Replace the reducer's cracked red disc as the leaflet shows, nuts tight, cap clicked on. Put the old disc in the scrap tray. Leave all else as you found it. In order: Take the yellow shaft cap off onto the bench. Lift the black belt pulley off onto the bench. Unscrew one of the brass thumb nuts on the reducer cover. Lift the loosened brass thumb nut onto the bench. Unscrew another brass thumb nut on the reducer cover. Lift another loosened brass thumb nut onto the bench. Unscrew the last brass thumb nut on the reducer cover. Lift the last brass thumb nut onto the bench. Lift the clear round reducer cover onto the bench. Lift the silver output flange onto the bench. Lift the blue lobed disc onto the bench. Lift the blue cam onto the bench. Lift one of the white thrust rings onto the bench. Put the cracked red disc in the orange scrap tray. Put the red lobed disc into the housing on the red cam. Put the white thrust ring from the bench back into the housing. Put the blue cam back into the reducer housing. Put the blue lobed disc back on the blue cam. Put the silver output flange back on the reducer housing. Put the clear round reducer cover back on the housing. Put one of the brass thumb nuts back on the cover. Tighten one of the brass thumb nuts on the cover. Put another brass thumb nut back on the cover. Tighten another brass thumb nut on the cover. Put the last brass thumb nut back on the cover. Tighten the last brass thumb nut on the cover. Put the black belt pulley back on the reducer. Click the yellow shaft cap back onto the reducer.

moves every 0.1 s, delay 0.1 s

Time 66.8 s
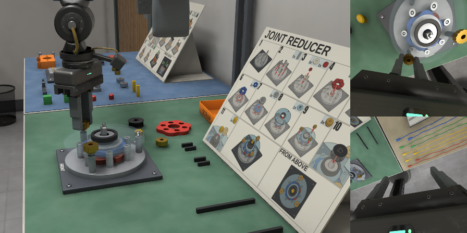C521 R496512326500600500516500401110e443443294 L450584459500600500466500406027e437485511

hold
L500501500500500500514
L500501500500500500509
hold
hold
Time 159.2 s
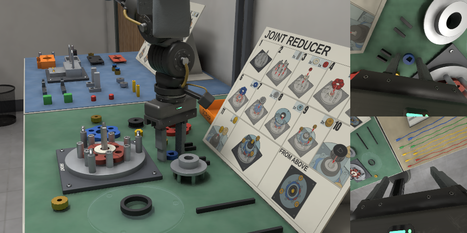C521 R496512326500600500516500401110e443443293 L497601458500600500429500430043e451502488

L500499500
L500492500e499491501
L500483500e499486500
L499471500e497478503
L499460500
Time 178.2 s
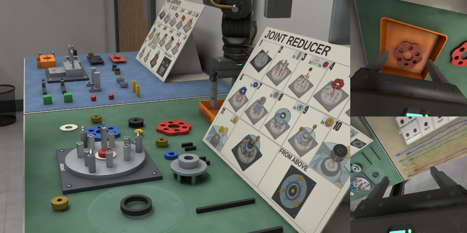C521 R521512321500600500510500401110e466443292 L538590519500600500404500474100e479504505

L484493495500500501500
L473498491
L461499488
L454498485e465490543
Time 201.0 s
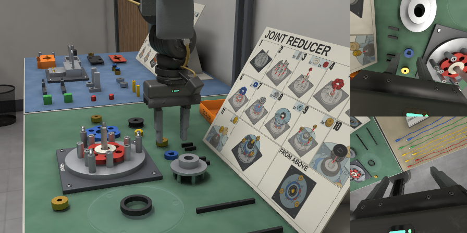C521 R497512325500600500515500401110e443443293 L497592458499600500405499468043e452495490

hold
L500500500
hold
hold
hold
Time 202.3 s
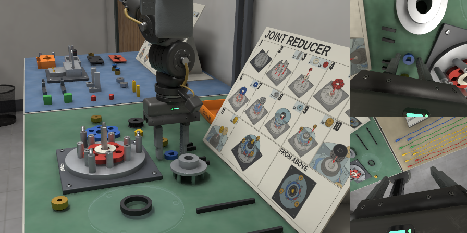C521 R497512325500600500515500401110e444443293 L497601458500600500405500469043e453501489

L499500500500499500460
L500500501500500500460
L500500501500500500465
L500500500
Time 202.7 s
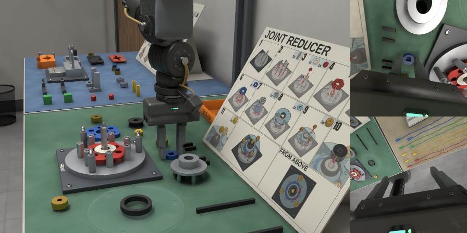C521 R497512325500600500515500401110e444443293 L497601458500600500405500468028e453501489

hold
L500498500
L500491500
L500480500
L500466500
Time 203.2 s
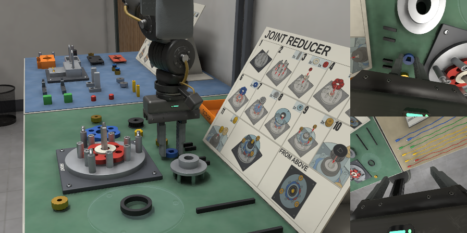C521 R497512325500600500515500401110e444443293 L497599458500600500405500468028e453500489

L498455500
L493451498
L485454496
L472465492e488472512
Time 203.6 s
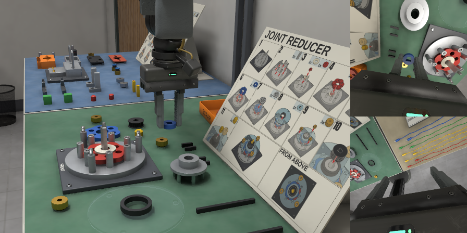C521 R497512325500600500515500401110e444443293 L496583458500600500405500468028e450489492

L459477488e487479516
L450490486e488488518
L448497485e491493515
L451501486
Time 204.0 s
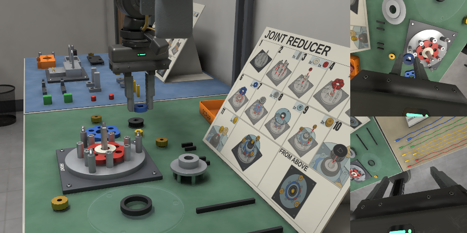C521 R497512325500600500515500401110e444443293 L478572453501600500405501468028e445480498

L459502487
L472507491
L485511495
L494508498
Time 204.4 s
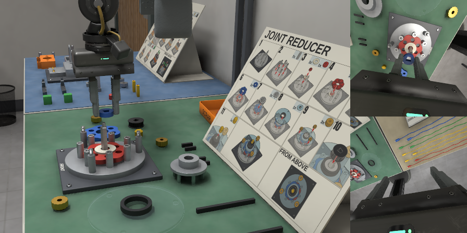C521 R497512325500600500515500401110e444443293 L464574448500600500405500468028e444480501

L498503500
hold
hold
L500504499
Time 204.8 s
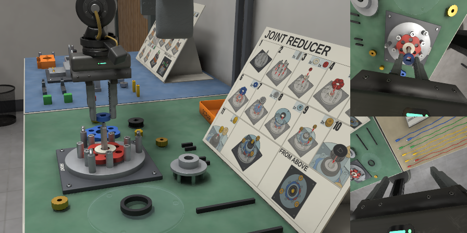C521 R497512325500600500515500401110e444443293 L463575448500600500405500468028e444481501

L501509499500499500500
L501511499
L500509500
L499508500
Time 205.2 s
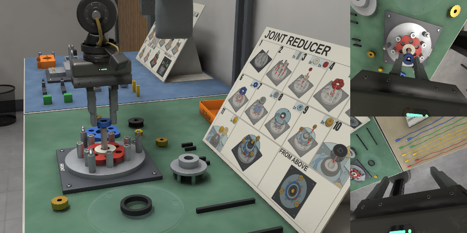C521 R497512325500600500515500401110e444443293 L463579448500600500406500467028e445484500

L499507500500500499500
hold
hold
L500500500
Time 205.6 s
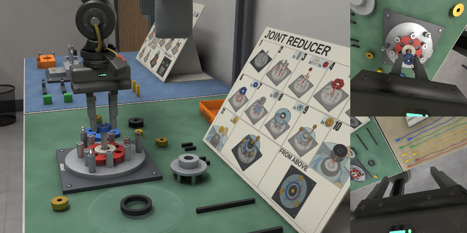C521 R497512325500600500515500401110e444443293 L463581448501600500406500467028e446486500

hold
L500501500
L500507500
L500513500
L500519500
L500520500
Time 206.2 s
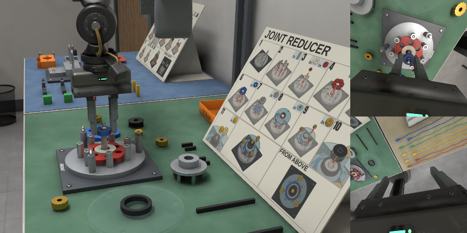C521 R497512325500600500515500401110e444443293 L463583448500600500406500467028e446488500

L500517500
L500511500500500500516
hold
L499502500
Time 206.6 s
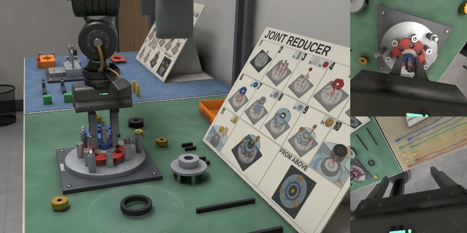C521 R497512325500600500515500401110e444443293 L463591448500600500406500467028e447493500

hold
L500499500
L500491500
L500483500e497484501
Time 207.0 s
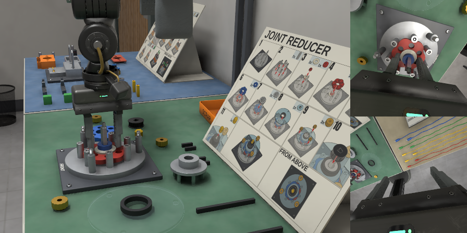C521 R497512325500600500515500401110e444443293 L463591448500600500406500467044e447494500

L500473500e495477501
L500468500e494476501
L499467503500499500500e492477504
L498471507500498500540e490479508
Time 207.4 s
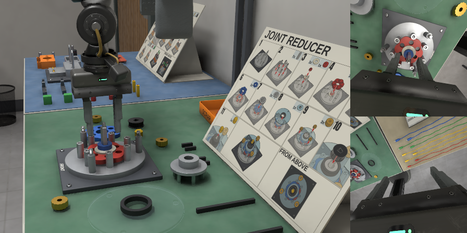C521 R497512325500600500515500401110e444443293 L463581448500600500406500467044e446486500

L496482516500495500540e488487515
L494491527500492501540e484494524
L491498539500488501540e479500533
L490500546500486500540e473502540
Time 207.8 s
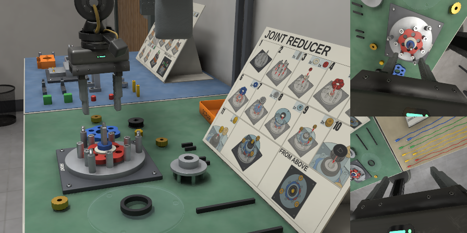C521 R497512325500600500515500401110e444443293 L461573454500600500408500461061e440480506

L488500551500485500528e469503541
L488501551500485500500e467504538
L489503548500485500500
L490508544500487500500
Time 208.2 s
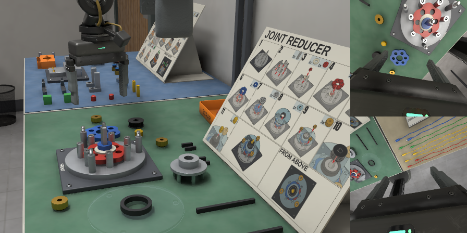C521 R497512325500600500515500401110e444443293 L457573474500600500418500442103e428481523

L492519534501490500500
L494531524501493500500
L497538512500496500500
L499538505
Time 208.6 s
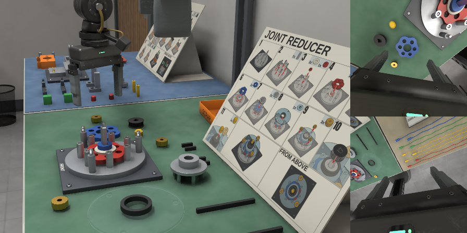C521 R497512325500600500515500401110e443443293 L453581489500600500428500430103e419488533

L500531501e507517497
L500520500
L500510499
hold
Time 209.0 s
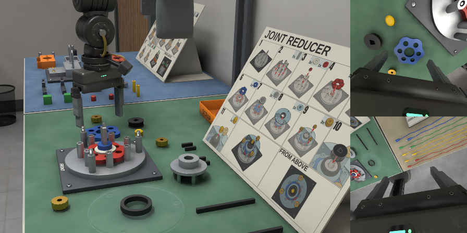C521 R497512325500600500515500401110e443443293 L453593491500600500429500429103e421495533

L500500500
hold
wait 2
L500506500
L500513500
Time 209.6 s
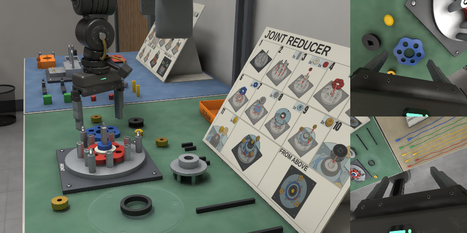C521 R497512325500600500515500401110e444443293 L453594490500600500429500429103e421496533

L500516500
L500514500
L500508500
hold
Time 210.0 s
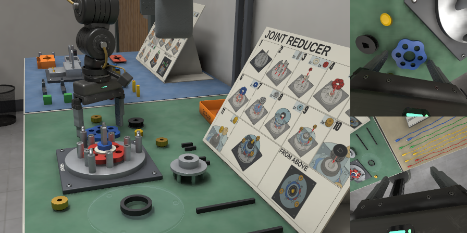C521 R497512325500600500515500401110e443443293 L453600490500600500429500429103e422500533

L500500500
L500500500500500500460
L500500500500500500460
L500500500500500500460
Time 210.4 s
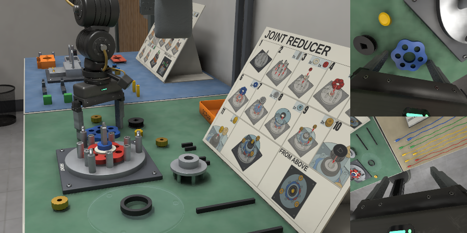C521 R497512325500600500515500401110e444443293 L453601490500600500429500429101e422500533

L500500500500500500460
L500498500500500500490
L500492500500500500490
L500482500500500500490
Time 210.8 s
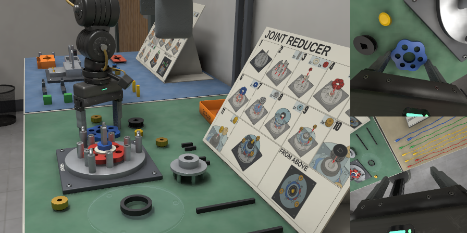C521 R497512325500600500515500401110e444443293 L453600490500600500429500430089e422500533

L500469499
L500458498
L500452495e495467497
L502453489
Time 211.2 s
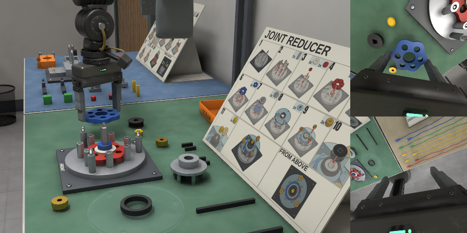C521 R497512325500600500515500401110e444443293 L453587490501600500429500429089e419494533

L505462476
L507474464
L509487455
L511495450
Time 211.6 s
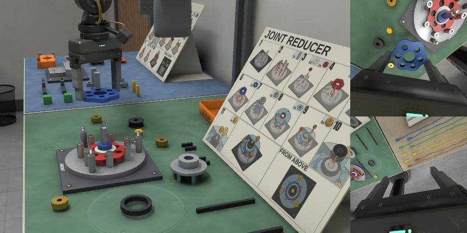C521 R497512325500600500515500401110e444443293 L455573479500600500429500429089e423482528

L511500449e534495460
L510500449
L509500455
L507501462
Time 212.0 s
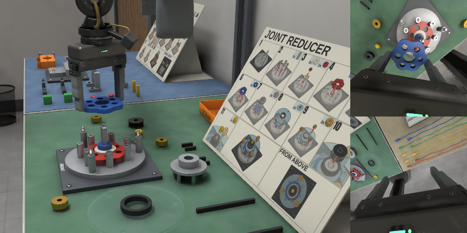C521 R497512325500600500515500401110e444443293 L460573458500600500429500429089e437480512

L505505476
L502510488
hold
L500502499
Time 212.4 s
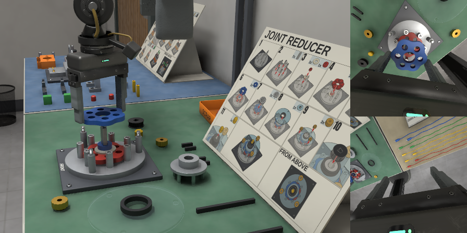C521 R497512325500600500515500401110e444443293 L462575449500600500429500429089e443482503

hold
hold
hold
hold
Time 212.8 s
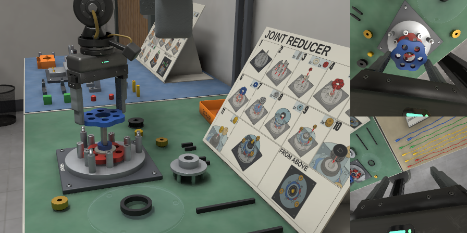C521 R497512325500600500515500401110e444443293 L462575449500600500429500429089e444483502

L500506501
L500513501
L500521501
L500524500e505515497
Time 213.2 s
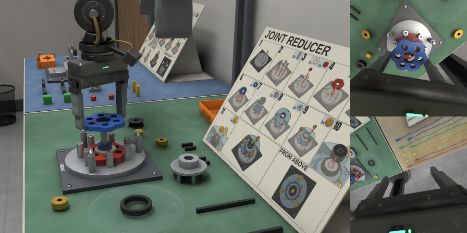C521 R497512325500600500515500401110e444443293 L462579449500600500429500429089e444485502

L500522500
L500515500
L499508500
hold
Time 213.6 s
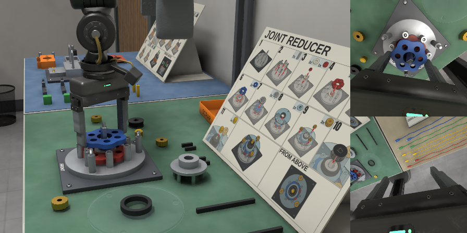C521 R497512325500600500515500401110e444443293 L462587449500600500429500430089e446490501

hold
hold
L501501500
L501503500
L500505500
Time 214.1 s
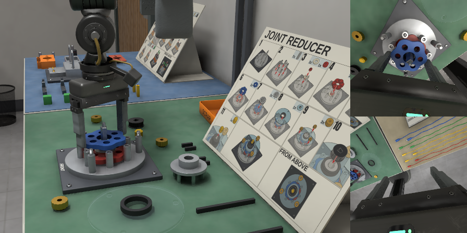C521 R497512325500600500515500401110e444443293 L462588449500600500429500430089e446491501

L500504500
hold
hold
hold
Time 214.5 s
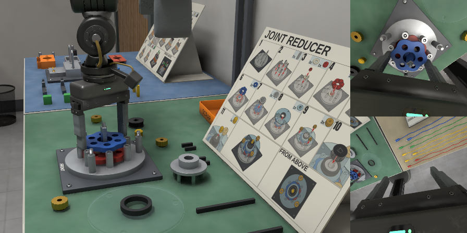C521 R497512325500600500515500401110e444443293 L462589449500600500429500429089e446492501

L499501501
L498500502
L500500501
L502500499
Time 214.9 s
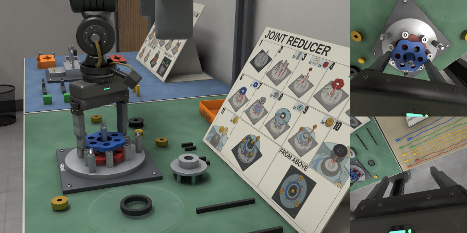C521 R497512325500600500515500401110e444443293 L462589449500600500429500430089e446492502

L500500498
hold
L499500501
L501500502
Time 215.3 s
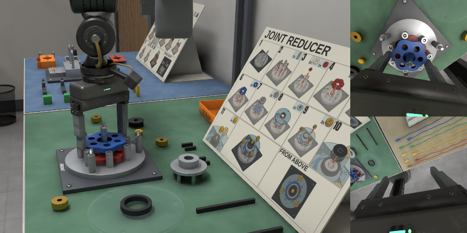C521 R497512325500600500515500401110e444443293 L462589449500600500429500429089e446492501

hold
L500501500
hold
hold
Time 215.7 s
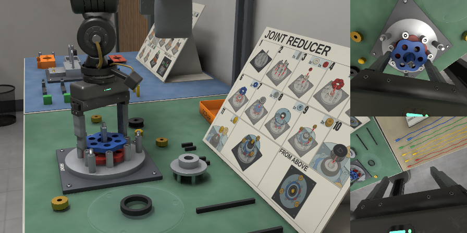C521 R497512325500600500515500401110e444443293 L462589449500600500429500429089e446492502

hold
hold
L500503500
L500506500501500500514
L500506500501500500510
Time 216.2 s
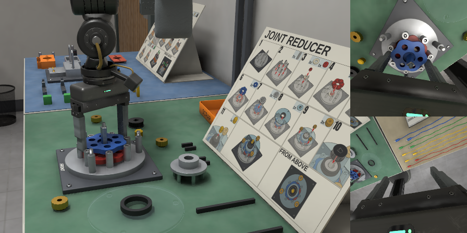C521 R497512325500600500515500401110e444443293 L462590449500600500429500429089e446493501

hold
L499500500
L499498500
L499490500
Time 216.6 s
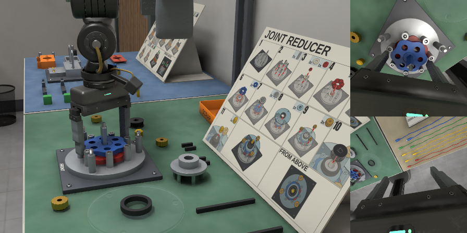C521 R497512325500600500515500401110e444443293 L462591449500600501429500430099e447494501

L500481500
L500471500
L500466499e493473503
L504467499500502500500e494474499
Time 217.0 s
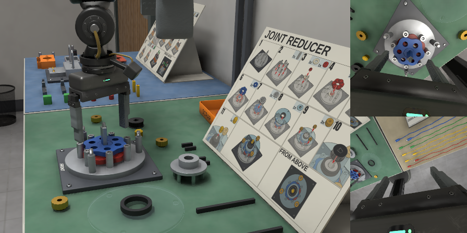C521 R497512325500600500515500401110e444443293 L462584449500600501429500430099e446489501

L509474497500505500460e496479497
L519485494500509501460
L528494491500513501460
L535499488500516500470
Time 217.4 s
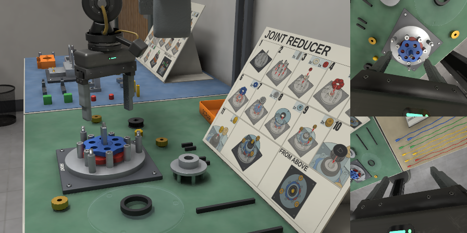C521 R497512325500600500515500401110e444443293 L467573448500600500423500436078e444480500

L539501486500518500500
L541501486500519500500
L542500486500520499500
L542500487500520499500e510499465
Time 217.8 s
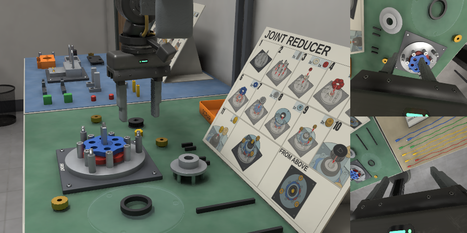C521 R497512325500600500515500401110e444443293 L484573442499600500409499459055e449481489

L542500486500520499500e510500461
L539503487500518499500e509504462
L533510489500515499500
L524523492500511499500
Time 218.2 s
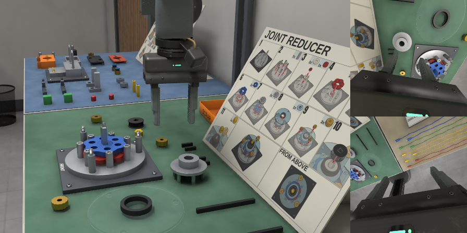C521 R497512325500600500515500401110e444443293 L500574437499600500401499485055e453482474

L514532496500507499500
L507532499
L502523500
L500512500
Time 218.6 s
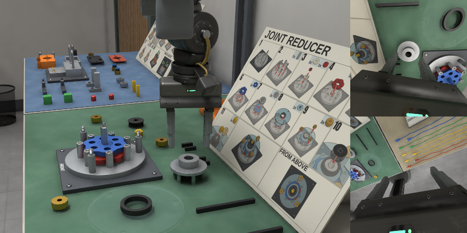C521 R497512325500600500515500401110e444443293 L506586435500600500400500494055e456491465

L499504500500500500500
hold
hold
hold
L500507501
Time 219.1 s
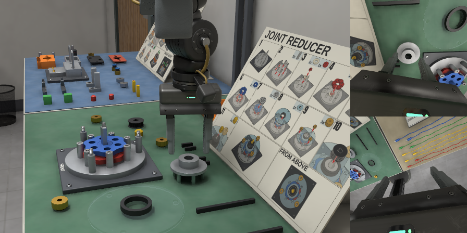C521 R497512325500600500515500401110e444443293 L506588435500600500400500494055e457493465

L500513501
L500516500
L500513500
L500508500
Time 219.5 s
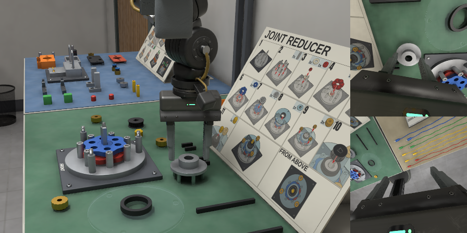C521 R497512325500600500515500401110e444443293 L506592435500600500400500494055e457496465

hold
hold
L499500500500500500460
L499500500500500500460
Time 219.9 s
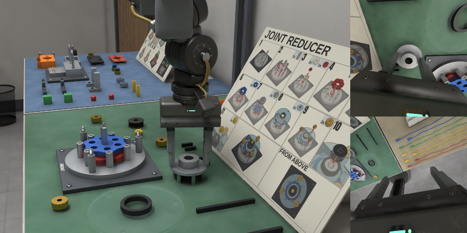C521 R497512325500600500515500401110e444443293 L506594435500600500400500494055e457498464

L500500500500500500460
L500500500500500500460
L500500500500500500490
L500500500500500500490
L500498500500500500490
L500491500
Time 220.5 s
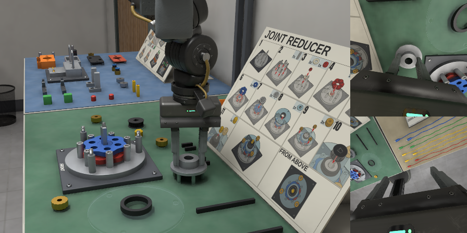C521 R497512325500600500515500401110e444443293 L506594435500600500400500494038e457498464

L500481500
L500467500
L498455500e494466504
L494450502
